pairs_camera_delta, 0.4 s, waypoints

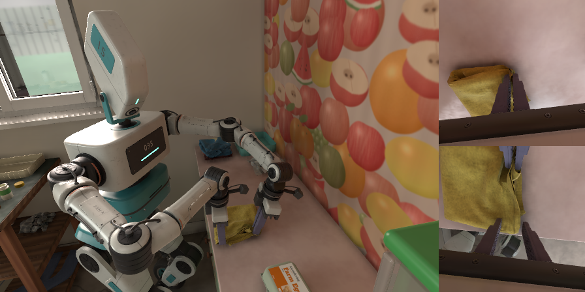R 8 313 900, 6 84 54, 6 54 -84, 45. L 132 300 919, -22 85 49, 6 51 -86, 6. Base. Camera 701, -8 -90 -43

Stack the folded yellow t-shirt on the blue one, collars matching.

R: position x=+1 y=+13 z=+5 rotation rx=-0.1 ry=+0.0 rz=+0.1 | L: position x=+0 y=+0 z=+0 grip=-1 | base forward=+0 left=+0 turn_left=+0.0
